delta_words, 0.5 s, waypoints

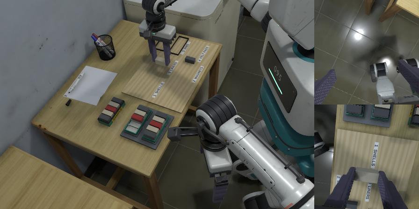R -70 840 880, 1 100 1, -89 0 46, 46. L 64 736 340, 0 100 0, -13 0 99, 128. Base. Camera 1036, -8 79 61, 99 10 0

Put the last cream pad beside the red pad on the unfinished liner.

R left 98 down 52 near 151 tipaway 0 close 2 L right 0 tipaway 0 B500500500
